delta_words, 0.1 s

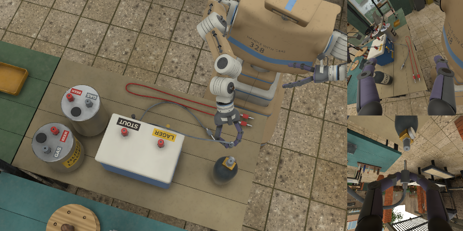R 232 1306 375, 20 73 -65, 96 -3 26, 13, tips 0 -15 145, 0 15 146. L 477 1301 658, -88 44 17, 36 41 84, 126, tips 0 75 146, 0 -74 147. Base. Camera 1703, 2 94 35, 100 -2 0

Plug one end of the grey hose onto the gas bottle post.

R right 12 down 24 near 27 tipnear 1 ccw 1 tipleft 1 close 13t500536475i500450458 L right 0 tipaway 0 B500500500
